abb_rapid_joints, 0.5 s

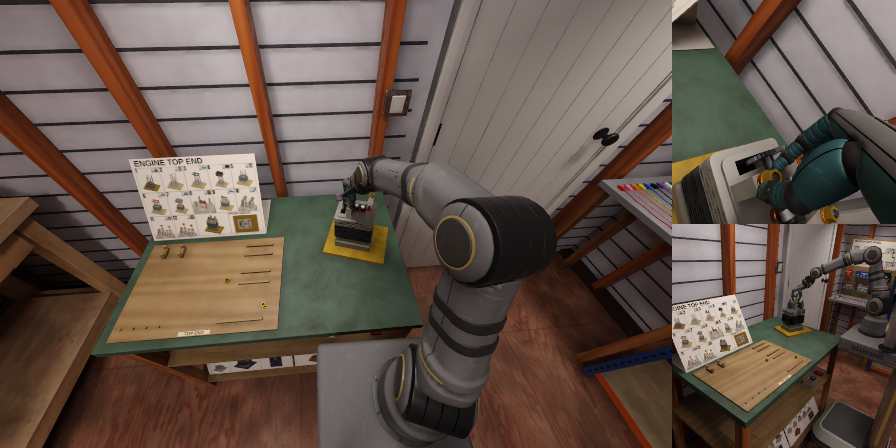R joints 19 16 29 105 -9 24 0, 543 79 230, 0 0 -100, 97 23 0, 7, tips 13 25 105, 13 52 105, 5 37 59. Torso joints 577. Base. Camera 17 154 746, 65 -4 -76, -6 -100 0
MoveAbsJ [18.8,16.4,28.6,105.1,-9.3,23.8,0.2], vmax, fine, tool0;
g_MoveTo 7.3;
Set_thumb [13.4,24.8,104.7];
Set_index [12.9,51.9,105.5];
Set_middle [5.5,37.5,58.5];
Set_torso [577.0];
Set_base [0.0,0.0,0.0];

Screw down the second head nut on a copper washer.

g_MoveTo 0.3;
Set_thumb [5.5,33.8,103.9];
Set_index [21.2,42.6,104.2];
Set_middle [5.5,37.4,57.7];
Set_base [0.0,0.1,0.0];
